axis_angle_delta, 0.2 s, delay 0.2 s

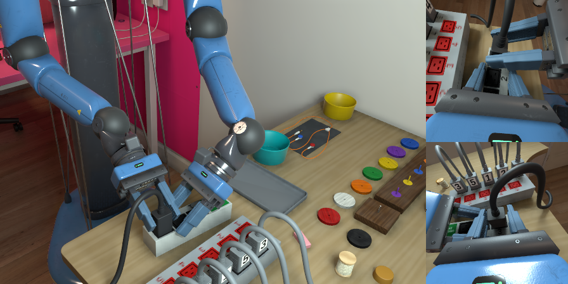R 559 -162 78, 88 -1 -48, -1 -100 0, 44. L 552 -127 46, 0 -78 -63, -100 0 0, 50. Camera 1058 -467 639, -64 54 -55, 61 79 5

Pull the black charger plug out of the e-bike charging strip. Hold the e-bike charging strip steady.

right position: 0.0 0.0 0.0; rotation: 0.46 0.14 -0.88 0.1; gripper: 2.3
left position: -0.2 0.0 -0.4; gripper: 4.0
